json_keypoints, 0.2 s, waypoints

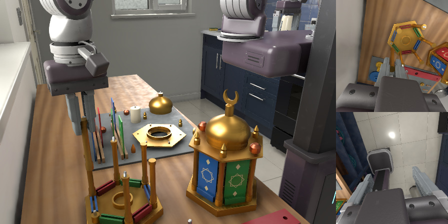R 328 -248 329, 0 0 -100, 0 -100 0, 94. L -118 660 244, 1 0 -100, 11 -99 0, 14. Base. Camera -602 691 464, 85 -36 -39, -39 -92 0
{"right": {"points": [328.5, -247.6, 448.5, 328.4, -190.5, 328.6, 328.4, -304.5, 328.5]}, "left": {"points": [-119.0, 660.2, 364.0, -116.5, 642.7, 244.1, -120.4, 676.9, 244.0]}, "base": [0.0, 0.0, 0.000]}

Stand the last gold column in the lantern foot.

{"right": {"points": [328.4, -247.3, 448.6, 328.3, -190.3, 328.6, 328.3, -304.3, 328.6]}, "left": {"points": [-128.1, 663.1, 314.7, -127.5, 652.3, 194.7, -129.8, 672.3, 194.6]}, "base": [0.0, -0.1, 0.000]}
